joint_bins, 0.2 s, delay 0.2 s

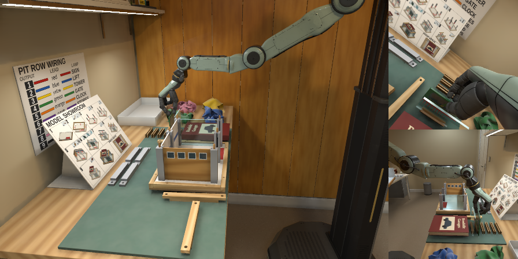R joints 14 51 40 5 -65 -12, 823 -155 144, -17 1 -98, 98 -7 -17, 8, tips 19 42 148, 31 70 150, 9 70 150, -13 48 80. Torso joints 793. Base. Camera 575 1248 581, 9 -93 -36, -100 -8 -3

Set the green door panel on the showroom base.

128 129 124 128 131 128 18 128 128 128 128 128 128 128 128 128 128 128 128 128 128 128 128
